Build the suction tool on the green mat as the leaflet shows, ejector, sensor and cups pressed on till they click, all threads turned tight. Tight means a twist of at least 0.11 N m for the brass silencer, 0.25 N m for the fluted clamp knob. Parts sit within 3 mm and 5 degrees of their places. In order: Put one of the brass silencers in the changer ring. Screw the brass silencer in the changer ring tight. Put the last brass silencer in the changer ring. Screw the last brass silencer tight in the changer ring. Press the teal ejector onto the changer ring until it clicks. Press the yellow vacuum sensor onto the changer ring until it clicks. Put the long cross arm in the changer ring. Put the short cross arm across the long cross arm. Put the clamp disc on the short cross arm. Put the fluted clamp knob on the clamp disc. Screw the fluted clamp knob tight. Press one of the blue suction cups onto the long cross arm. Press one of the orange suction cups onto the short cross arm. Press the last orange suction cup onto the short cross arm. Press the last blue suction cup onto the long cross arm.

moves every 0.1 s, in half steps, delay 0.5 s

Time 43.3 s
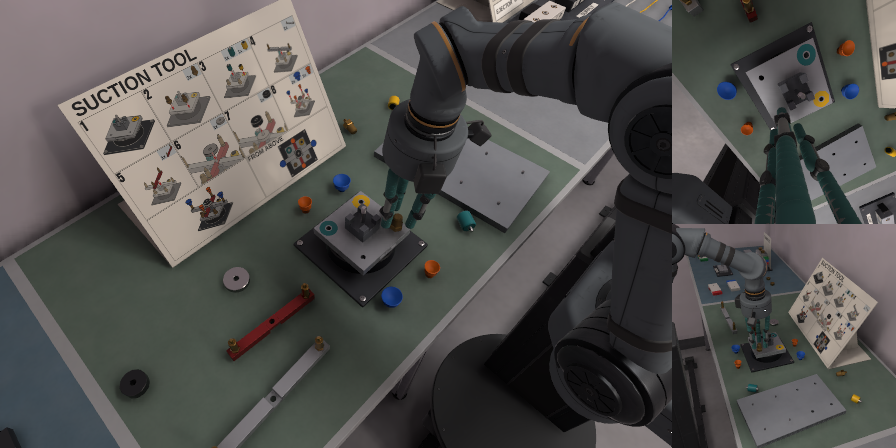C554 R528643357496600502407496537030e564552311

hold
R500500500500500500486
hold
hold
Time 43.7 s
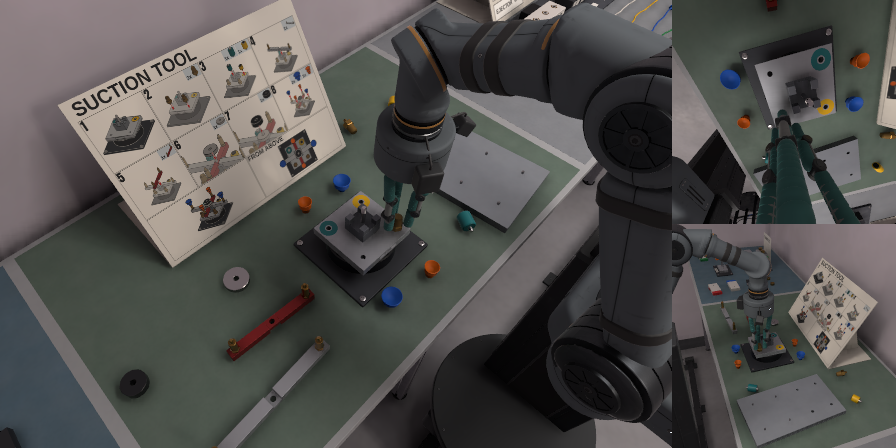C554 R528644357499600501404499530023e563552313

hold
hold
hold
R498500501500508500500
R498500501498548501500
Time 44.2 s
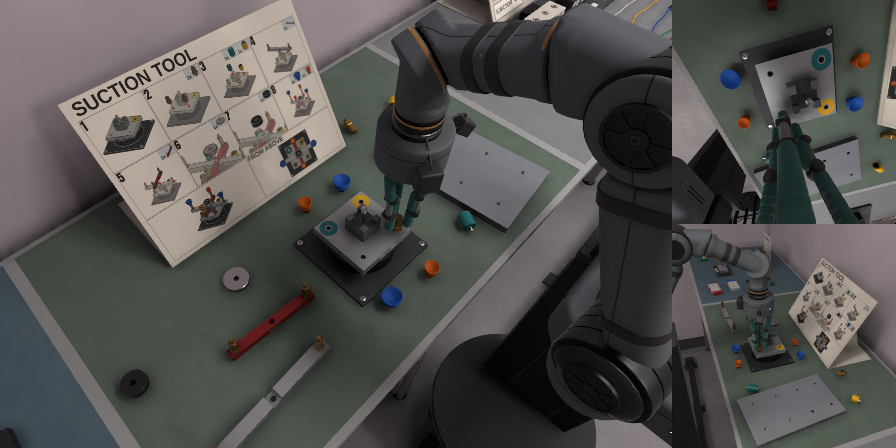C554 R529644357499600501404499530017e563552313

R498500501498592501500
R498500501500612500500
R498500501500616500500
R498500501501618502500
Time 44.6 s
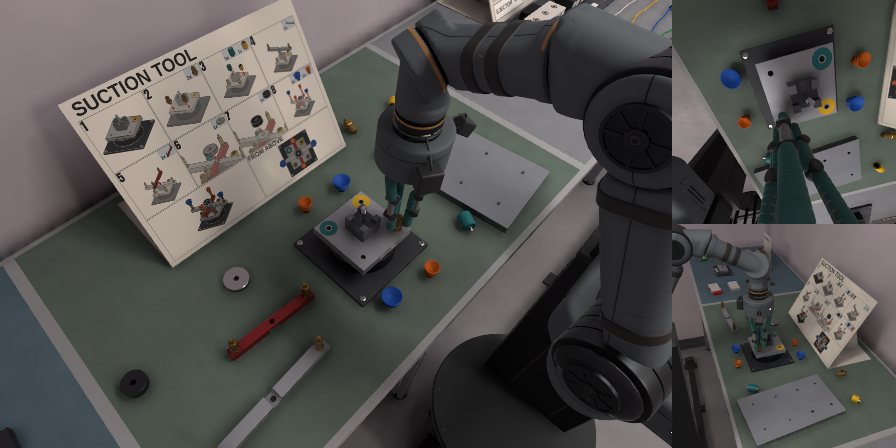C554 R529644357500600501405499532016e563552313

R498500501499618502500
R498500501498616501500
R498500501498616501500
R498500501500616500500
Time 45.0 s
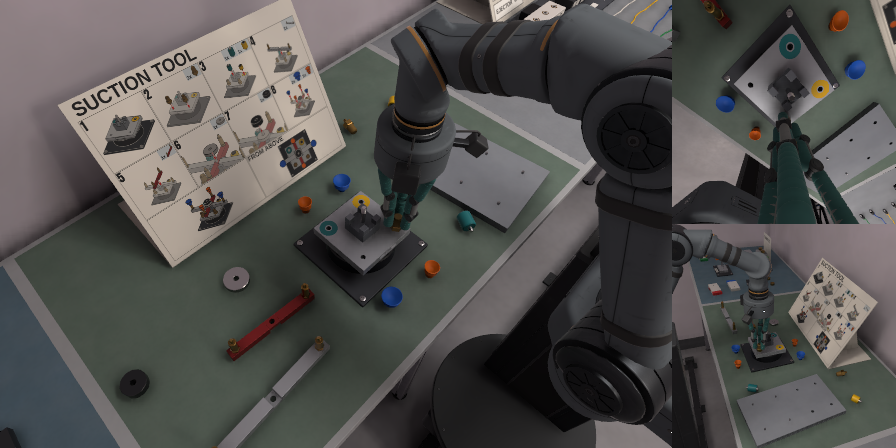C554 R529644357500600501444499583016e563553313

R498500501501616502500
R498500501501618502500
R498500501500618500500
R498500501498616501500
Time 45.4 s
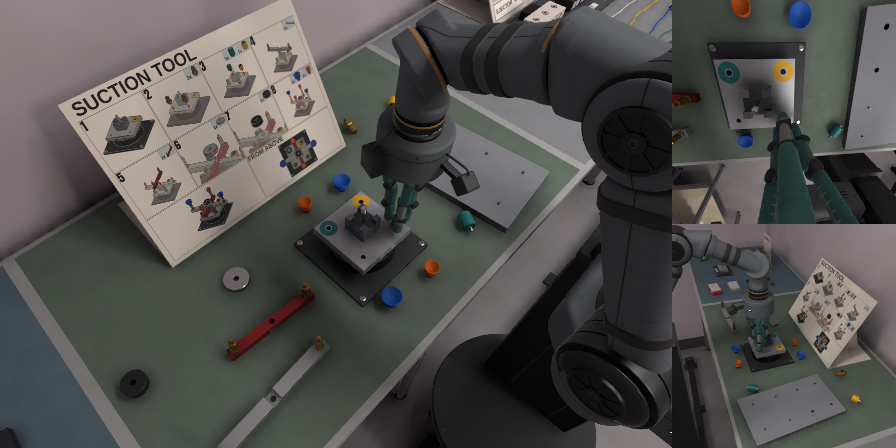C554 R528644357500600500527500596016e563553313

R498500501499616502500
R498500499501616502504
R498498499500616500500
R498498499500618500500
